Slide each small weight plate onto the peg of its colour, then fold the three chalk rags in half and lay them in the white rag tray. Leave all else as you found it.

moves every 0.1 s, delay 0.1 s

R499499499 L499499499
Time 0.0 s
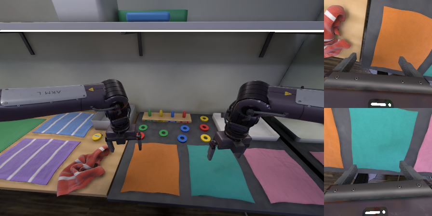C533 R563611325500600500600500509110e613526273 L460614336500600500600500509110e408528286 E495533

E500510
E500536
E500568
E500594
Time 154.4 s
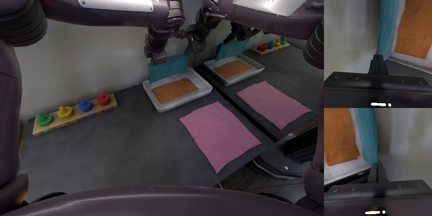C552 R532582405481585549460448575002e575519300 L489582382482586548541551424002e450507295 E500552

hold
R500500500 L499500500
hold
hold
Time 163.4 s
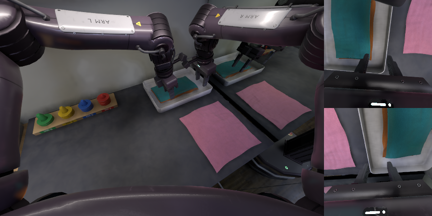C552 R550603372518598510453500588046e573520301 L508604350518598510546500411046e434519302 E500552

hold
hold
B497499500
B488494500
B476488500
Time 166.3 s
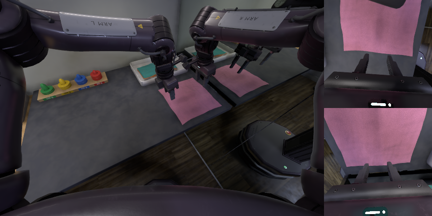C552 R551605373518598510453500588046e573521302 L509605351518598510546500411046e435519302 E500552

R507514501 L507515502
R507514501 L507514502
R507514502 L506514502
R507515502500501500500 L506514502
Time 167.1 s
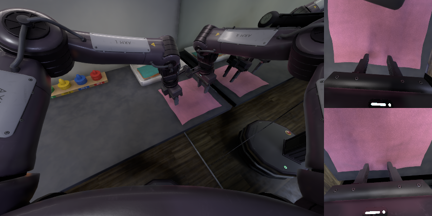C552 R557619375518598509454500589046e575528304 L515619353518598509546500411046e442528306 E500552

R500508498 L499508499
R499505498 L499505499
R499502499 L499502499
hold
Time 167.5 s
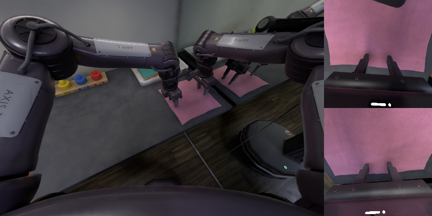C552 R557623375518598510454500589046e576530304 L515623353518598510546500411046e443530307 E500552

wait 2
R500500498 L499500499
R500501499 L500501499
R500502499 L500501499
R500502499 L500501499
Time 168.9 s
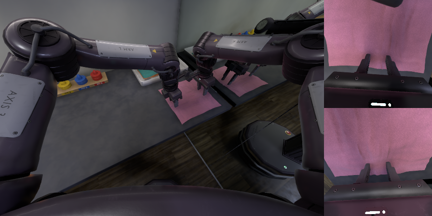C552 R558624376518598510454500589041e576531306 L516624354519598510546500411040e443531308 E500552

R500503499500500500504 L499503499500500500495
hold
R500502499500500500490 L499502499
R500502499500499499490
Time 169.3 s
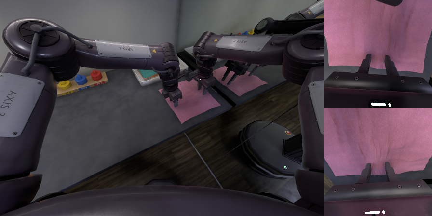C552 R558624376518598509454500589029e576531306 L516624354519598510546500411035e443531308 E500552

R499502500500499499504 L499503499500500500494
R500502499500500500500
R500499499500500500500 L499500499
hold
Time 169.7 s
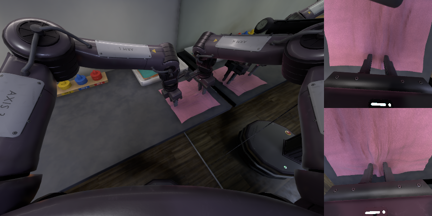C552 R558624375519598509454500589028e575531306 L516624354519598510546500411030e443531308 E500552

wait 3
R499500499
R499501499 L500501499
R500503499 L500502499
hold
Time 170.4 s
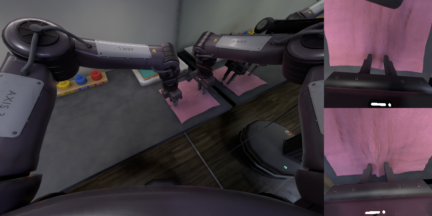C552 R558624375519598509454500589030e575531305 L516624354519598510546500411030e443531307 E500552

L500503500
R500504499
hold
hold
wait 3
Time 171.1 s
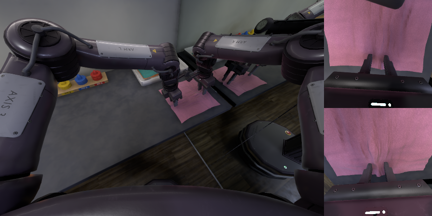C552 R558624376519598510454500589030e575531306 L516624354519598510546500411030e443531308 E500552

hold
R500503499
hold
hold
R500504499
hold
hold
R500503499
hold
hold
R500504499
hold
hold
R500503499
hold
R500504499
hold
hold
R500503499
hold
R500504499
hold
hold
R500503499
hold
R500504499
hold
hold
R500503499
hold
hold
R500504499
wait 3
R500503499
hold
R500504499
hold
hold
R500503499
hold
R500504499
R500504499500500500494 L500503499500500500494
hold
R500503499
hold
hold
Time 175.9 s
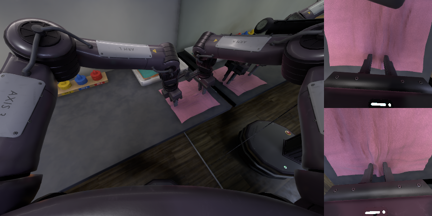C552 R558624376519598510454500589025e575531306 L516624354519598510546500411029e443531308 E500552

hold
R500504499500500500495 L500503499500500500495
hold
R500503499500500500494 L500503499500500500494
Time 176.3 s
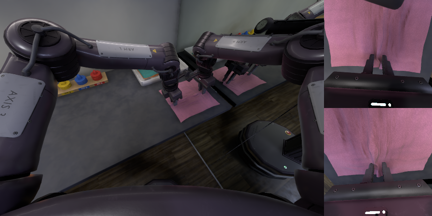C552 R558624376519598510454500589020e575531306 L516624354519598510546500411020e443531308 E500552

hold
R500504499500500500495 L499503499500500500495
hold
R500503499500500500497 L499503499500500500497
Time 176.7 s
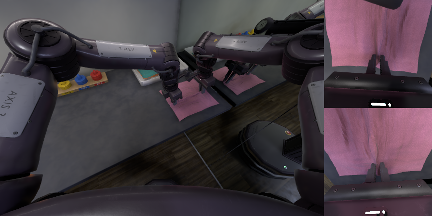C552 R558624376518598510454500589011e575531306 L516624354519598510546500411010e443531308 E500552

L499504500
L499504500
hold
R500504499
L499503499
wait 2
R500503499 L499504500
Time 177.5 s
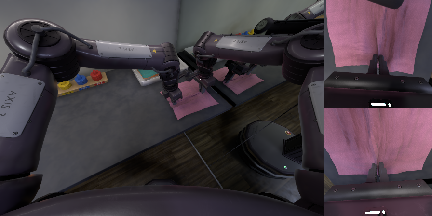C552 R558624376518598510454500589007e576531306 L516624354519598510546500411005e443531308 E500552

hold
L499503500
hold
hold
R500504499
hold
hold
R500503499
hold
L499504500
R500504499
L499503500
hold
hold
R500503499
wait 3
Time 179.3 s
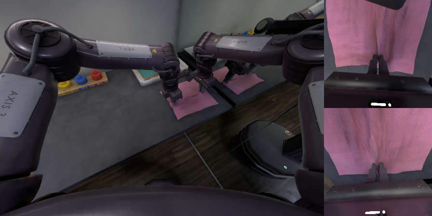C552 R558624376518598510454500589007e576531306 L516624354519598510546500411005e443531308 E500552

hold
R500504499
hold
hold
R500503499
hold
L499504500
R500504499
L499503500
hold
hold
R500503499
hold
hold
hold
hold
R500504499
hold
hold
R500503499
L499504500
hold
R500504499 L499503500
hold
hold
hold
R500503499
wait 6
R500502499 L499502500
hold
hold
R500501499
hold
R500501499500500499495
hold
hold
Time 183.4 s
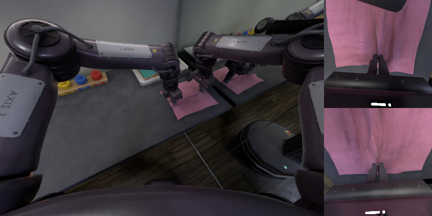C552 R558624375519598510454500589007e576531305 L516624354519598510546500411005e443531308 E500552

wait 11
L499501499
hold
R500500499 L499500499
hold
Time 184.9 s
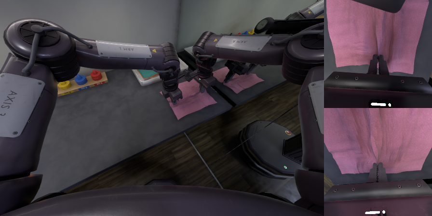C552 R558624375519598510454500589002e575531305 L516624354519598510546500411004e443531308 E500552

L499500499500500500495
R500499499500500500500 L499499499
hold
hold
R500498499 L498499499
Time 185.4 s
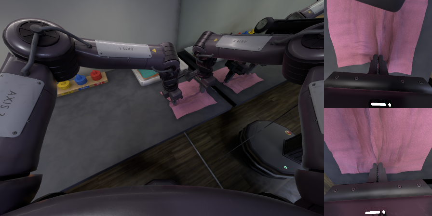C552 R558623375519598509454501589002e575531305 L516623353519598510546500411002e443531307 E500552

hold
L499499499
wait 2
R499494499 L498494498
R499489498 L498488498
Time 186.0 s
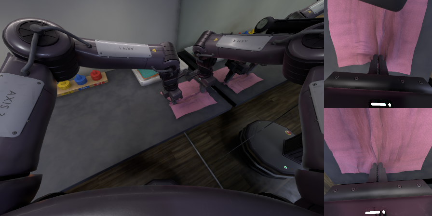C552 R558623375519598509454500589002e575531305 L516623354519598510546500411002e443531307 E500552

R498482498 L497482498
R498478498 L497478497
R497475497 L497475497
R497474497 L497475497
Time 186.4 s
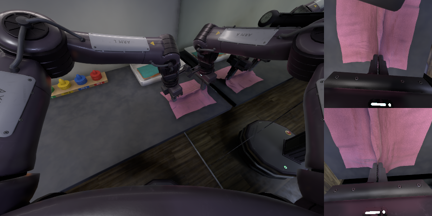C552 R557616375519598509454500589002e576528304 L515616353519598510546500411002e441528306 E500552

R497473498 L497474498
R497474498 L497474498e501486494
R497474497e490486496 L497474498
R497474497e488483495 L497474498
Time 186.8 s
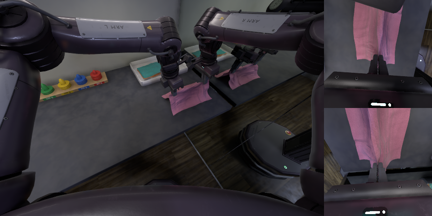C552 R556605374519598509454500589002e575522302 L514605353519598510546500411002e440522304 E500552

R497474497e489487496 L497474498
R497474498e491493498 L497475498
R497476499e491496499 L497476499
R496478500 L496477500
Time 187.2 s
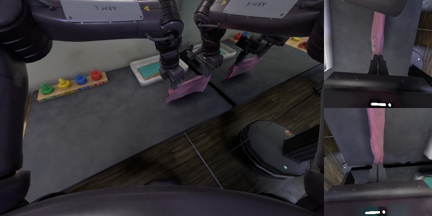C552 R555594374519598510454500589002e572516299 L514594352519598510546500411002e440516301 E500552

R494481503502500501500 L494481503502500501500
R491485506504500502500 L491485507504500502500
R490490510506499503500 L489491510506500504500
R488494514508499504500 L487494514508500504500
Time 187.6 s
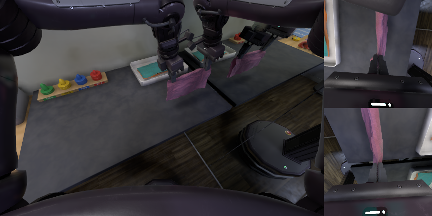C552 R552585376517598512454497589002e569513298 L511585354517598512546503411002e440512298 E500552

R487497516509500505500 L487496516509500504500
R486498517509500504500 L486497517509500505500
R485498517509500504500 L486498517508500505500
R485497517509500505500 L486498516508500504500
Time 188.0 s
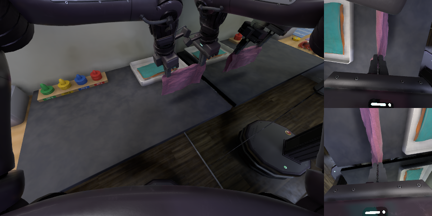C552 R547584383511596524454484587002e571514298 L505584362511596525545517413002e439510297 E500552

R486497517509500505500 L485498516509500504500
R486497517509500504500 L485497517509499505500
R486497517509499504500 L486497517509499505500
R486497517509499505500 L486497517508500505500e503498498
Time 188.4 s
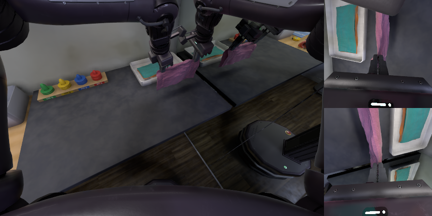C552 R540583391505593536456469584002e572516299 L499583369504593536544531416002e439509296 E500552

R486497517508500505500 L486497516508500504500
R486497516508500504500 L486496516509500504500
R487497514508500503500 L487497514508500504500
R490497511507500503500 L490498511506500503500
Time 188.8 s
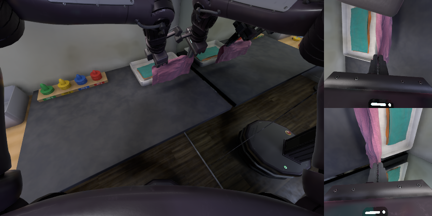C552 R534582399498588547458456579002e572518300 L493582377498588548542544421002e439508296 E500552

R493498508505500503500 L493498508504499502500
R495498505503499502500 L494498505503499502500
R498499502 L497499502
R499499500501500500500
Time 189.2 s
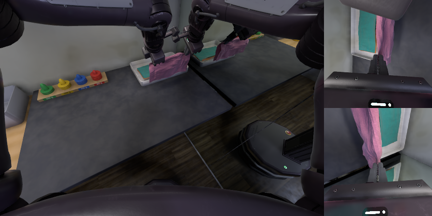C552 R531581404495584554459449576002e572519301 L490581382494584554540551424002e439508296 E500552

L499499498501500500500
L499499498
hold
hold
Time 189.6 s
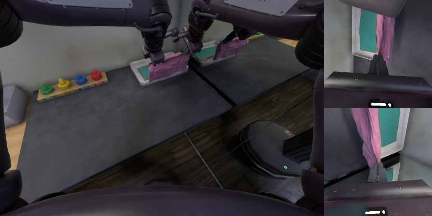C552 R531581404495584554459448575002e572520301 L490581382494584554540552425002e439508296 E500552

hold
L500500499
hold
hold
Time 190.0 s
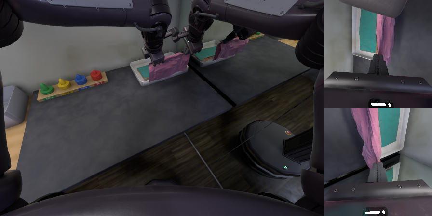C552 R531581404495584554459448575002e572520301 L490581382494584554540552424002e439508296 E500552

hold
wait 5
B504502500
B511506500
B520510500
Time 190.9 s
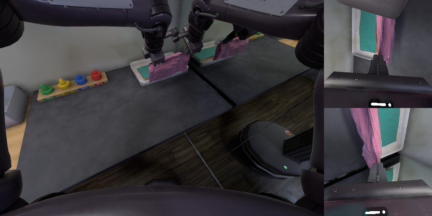C552 R531581404495584554460448575002e572520302 L490581382494584554540552425002e439508296 E500552

B528514500
B534517500
B538519499
B541521499
